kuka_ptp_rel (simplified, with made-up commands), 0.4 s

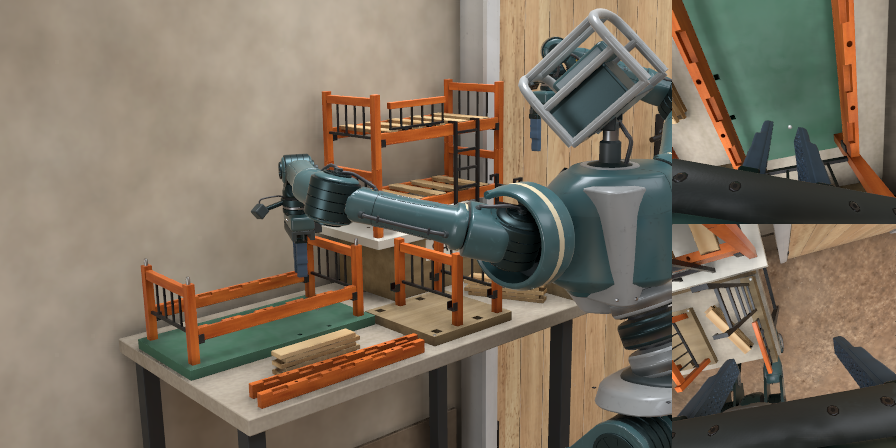R joints 143 53 -109 94 -56 112 -137, 389 -288 1103, -1 0 -100, 0 -100 0, 110. L joints 111 49 -110 78 -76 89 91, 532 332 899, 0 0 -100, 90 -44 0, 26. Torso joints 257. Base. Camera -917 1322 1406, 78 -58 -23, -61 -79 -4

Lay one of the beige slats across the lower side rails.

R: PTP_REL {A1 -0.04, A2 0.14, A3 0.01, A4 -0.06, A5 -0.12, A6 0.06, A7 -0.16}
L: PTP_REL {A1 0.79, A2 -0.12, A3 0.33, A4 0.58, A5 0.30, A6 0.86, A7 0.51}
